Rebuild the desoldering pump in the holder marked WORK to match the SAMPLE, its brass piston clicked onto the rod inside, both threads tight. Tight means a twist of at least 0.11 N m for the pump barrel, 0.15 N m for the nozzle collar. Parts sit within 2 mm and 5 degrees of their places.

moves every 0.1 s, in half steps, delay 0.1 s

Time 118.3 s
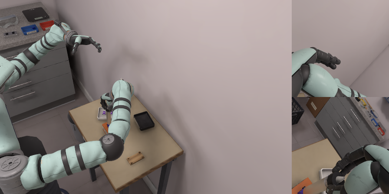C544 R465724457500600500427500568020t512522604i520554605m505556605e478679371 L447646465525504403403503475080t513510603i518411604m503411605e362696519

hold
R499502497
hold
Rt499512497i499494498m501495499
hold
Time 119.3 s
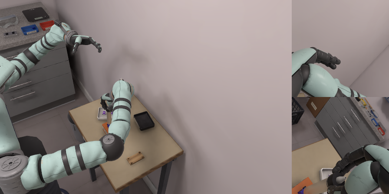C544 R466724457500600500427500568020t510522604i520553605m506557606e478680371 L448647465525504403403503475080t513510603i518411604m503411605e362696519

R495494497
Rt503512497m499493498
R496496495
R497496494
R499496493
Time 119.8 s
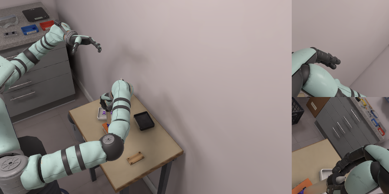C544 R465724457500600500427500568020t511522604i520553605m505556606e478679371 L448646465525504403403503475080t513510603i518411604m503411605e362696519

R501496494
R502498497
R503498499
R502496501
hold
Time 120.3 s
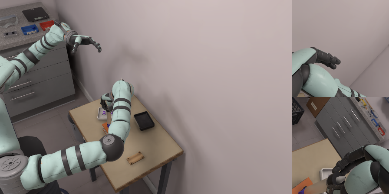C544 R465724457500600500427500568020t512522604i520553605m505556606e478679370 L447646465525504403403503475080t513510603i518411604m503411605e362696519

R498498499
R495500497
hold
R499500497
hold
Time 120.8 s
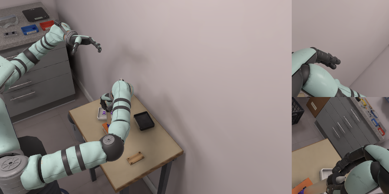C544 R465724457500600500427500568020t512522604i520553605m505556606e478680371 L448646465525504403403503475080t513510603i518411604m503411605e362696519

hold
R497498496500512500500
R497498498500528500500
R498498499501558498500
R498498499501586498500
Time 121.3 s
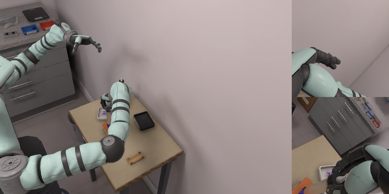C544 R465724457500600500439500579020t512522604i520553605m505556606e478679369 L448646465525504403403503475080t513510603i518411604m503411605e362696519

R498498499500598500500t503512496i499496499m500493497e487414482
R499498502500600500500
R499498502501600498500
R499498502501600498500
R502496501501600498500
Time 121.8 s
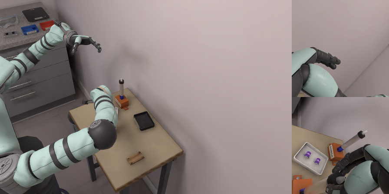C544 R465724458500600499528501596020t513522604i519553605m505556605e473656366 L447646465525504403403503475080t513510603i518411604m503411605e362696519

R502496501501600498500
R502496501499600497500
R503496499499600497500
R503496499499600497500
R503496499499602497500
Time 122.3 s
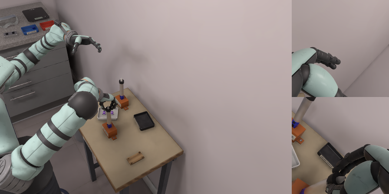C544 R466724459499600500597501524020t513522604i519553605m505556605e453642388 L447646465525504403403503475080t513510603i518411604m503411605e362696519

R501496498499602497500
R501496498498592499500t500512497m500494498
R499496497498556499500
hold
hold
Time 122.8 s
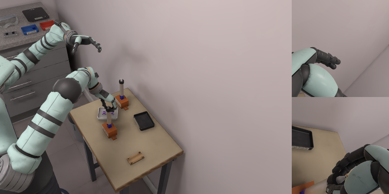C544 R466725459500600500592500461020t512522604i519553605m505556605e441645401 L448647465525504403403503475080t513510603i518411604m503411605e362696519

hold
hold
R496496495500494500500t501509498i500497499m500495498
R493496492500480500500t500503500i500499500m500498500
R496496491500444500500t500499500i500501500m500501500
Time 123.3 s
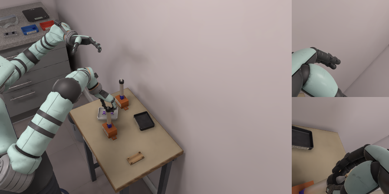C544 R466725458500600500594500465020t512522604i520553605m505556605e441645401 L447646465525504403403503475080t513510603i518411604m503411605e362696519

R499496493500408500500t500499500i500501500
R501498494501394503500t499498500i500502500m500502500
R500498496501392503500t499498500i500503500m500503500e584516419
R500498496502392501500t499498500i500503500m500503500
R499500497500392500500
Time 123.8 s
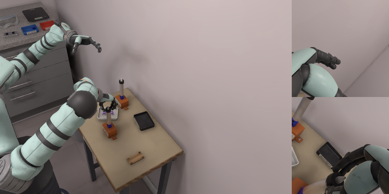C544 R466724458500600500580500560027t512519604i520557605m505560606e461644379 L448646465525504403403503475080t513510603i518411604m503411605e362696519

R499498497499394502500i500503500
R500498496501396503500
R502498497503398504500i500502500e554584448
R501498498502400501500e551616466
R504498497502398501500i500501500
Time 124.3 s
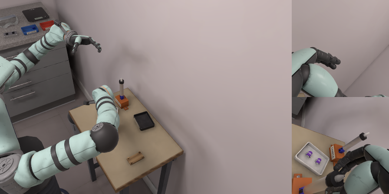C544 R465724458502600499494501600030t512518604i520560605m505561606e477665364 L448646465525504403403503475080t513510603i518411604m503411605e362696519

R502500497500394504500t501500500
R498500499500392504500
R497498501501390503500
R496496500501390503500e464558597
R496496500501392503500e448554611
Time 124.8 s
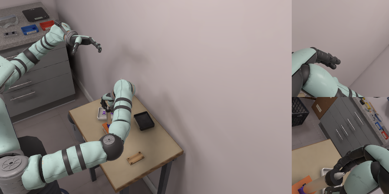C544 R466724458501600500416501555030t513518604i520561605m505561606e477682373 L448646465525504403403503475080t513510603i518411604m503411605e362695519

R497500498499424502500
R497502498498468499500
Re489506517
hold
R498498495
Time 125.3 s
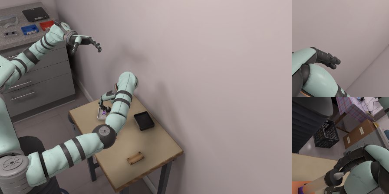C544 R466724458500600500401500513030t513518604i520561605m505561606e469689388 L447646465525504403403503475080t513510603i518411604m503411605e362696519

hold
hold
R499498497500502500500t500504500i500497500m500495500
Rt500505500i500495500m500494500
R498496495500504500500m500494500e497512505
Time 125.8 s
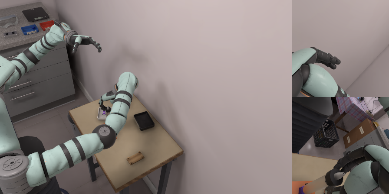C544 R466724458500600500401500514027t513520604i520559605m505558606e469689389 L448646465525504403403503475080t513510603i518411604m503411605e362696519

R497496496500504500500t500504500i500495500e496516503
R497498496500506500500t500504499i500499500m500498499e500508500
R499498497500518500500t500509498i499497499m500496498
R500498496500554500500t501514496i499495498m500494497
R498498495500590500500i499494498
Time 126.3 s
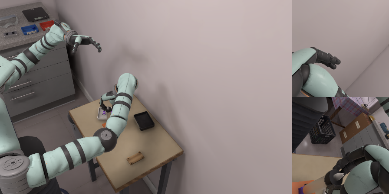C544 R466725458500600499404501528021t512522604i520557605m505555605e470692387 L447646465525504403403503475080t513510603i518411604m503411605e362696519

R499496493503606499500t502513497i499493499m500493498
R498496495503608499500
R497498496502608501500i499493498
R497498496502608501500
R497498498502608501500
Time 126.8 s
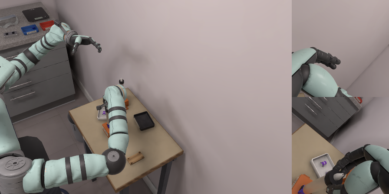C544 R466725457501600499472501596020t512523604i520556605m506554605e479692365 L448646465525504403403503475080t513510603i518411604m503411605e362696519

R497498498503608499500e498456508
R498496499501608498500
R498496499501608498500
R498498499501610498500t503514497
R497496501499610497500
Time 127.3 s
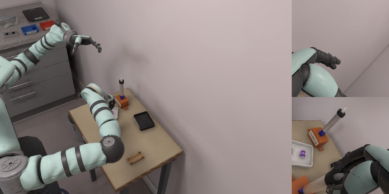C544 R466725457499600500568501573020t512523604i520556605m506554605e478678368 L448646465525504403403503475080t513510603i518411604m503411605e362696519

R497496501499608497500e441426589
R498496499499608497500
R501496498499610497500
R501496498499602497500e413452582
R498494499499562497500
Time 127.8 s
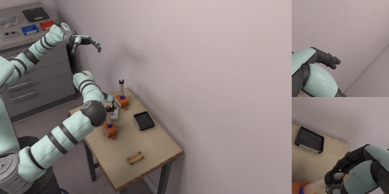C544 R466725458499600500598501478020t513523605i520556605m506554605e463661391 L447646465525504403403503475080t513510603i518411604m503411605e362696519

R499494497499522497500
Rt504513496
hold
R499496497500500500500
hold
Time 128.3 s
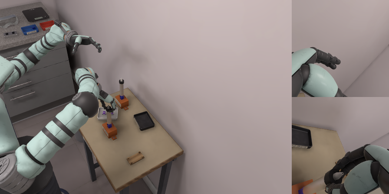C544 R466725458500600500592500461020t514523605i520557605m506554605e455656397 L448646465525504403403503475080t513510603i518411604m503411605e362695518

R499496497500496500500t501507498i499496499m500497499
R499496497500488500500t499500500i500499500m500499500e500494496
R499496497500464500500t500499500i500501500m500501500e512488479
R500496496500426500500t500499500i500502500m500502500
R500498496500400500500t500498500i500502500m500503500
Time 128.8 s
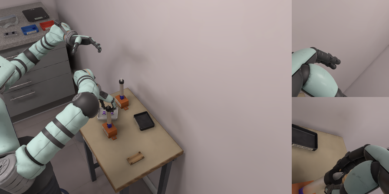C544 R466725458500600499600500491023t514521605i520558605m506555606e460655391 L447646465525504403403503475080t513510603i518411604m503411605e362696519

R500498496502392501500t500497500i500503500m500503500e583558416 Le501502498
R499498497501392503500t500497500i500503500m500504500
R500498496501392503500
R500500496502392501500t499499500i500500499m500503500
R499500497502392501500i500499500
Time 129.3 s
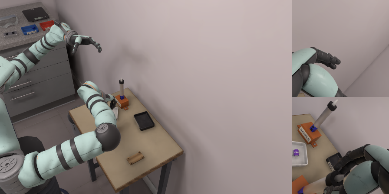C544 R466724458500600499558500582031t514518605i520562605m506560606e477671368 L448646465525504403403503475080t513510603i518411604m503411605e362696519

R501498498501392503500
R502498497501392503500t499500500
R501498498501392503500
R500498500501394503500
R500498500501392503500
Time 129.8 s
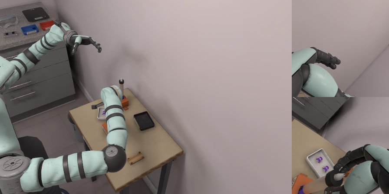C544 R466724457502600499468501595031t513517605i520561605m506561606e480683363 L448646465525505403403503475080t513510603i518411604m503411605e362696519

R497498501500392504500
R496498500498392503500
R496496500499390502500e447504608
R496496500500416500500e448506593
R497498498500460500500
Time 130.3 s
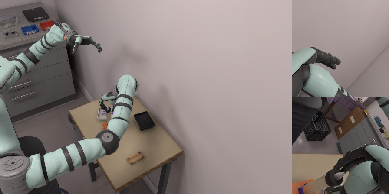C544 R466724458500600501403499523031t513518605i520561605m506561606e473690383 L448647465525504403403503475080t513510603i518411604m503411605e362696519

hold
hold
hold
hold
Rt500503500i500498500m500496500
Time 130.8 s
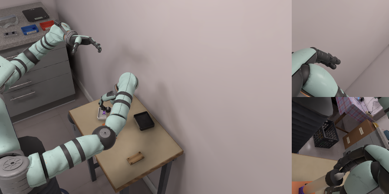C544 R466724458500600501401500513031t513518605i520561605m506561606e469691389 L448646465525504403403503475080t513510603i518411604m503411605e362696519

R497498498498502499500t500506500i500495500m500494500
R497498496500504500500m500494500
R498496495500506500500t500505500i500495500m500496500
R500496496500508500500t500503499i500499500m500498499
R499498497500516500500t501508498i499497499m500496498
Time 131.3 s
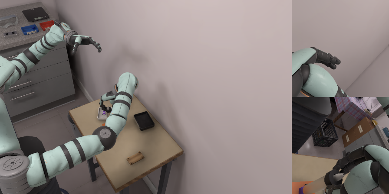C544 R466724458500600500402500518022t513521605i520557606m506556606e470691388 L448646465525504403403503475080t513510603i518411604m503411605e362696519

R497498496500552500500t501513496i499495498m499494497
R498498495500590500500t501514496i499494498
R499498493501606498500t502514496i499493498m500493497
R498496495503608499500m500493498
R497496496502608501500
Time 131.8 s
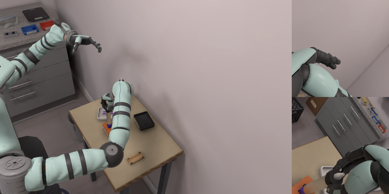C544 R466725458501600499444501583020t512523604i520557605m505555605e478693369 L448646465525504403403503475080t513510603i518411604m503411605e362696519

R497496496502608501500
R497498498503608499500
R497496498503608499500
R497496498502610501500
R497496501501610498500
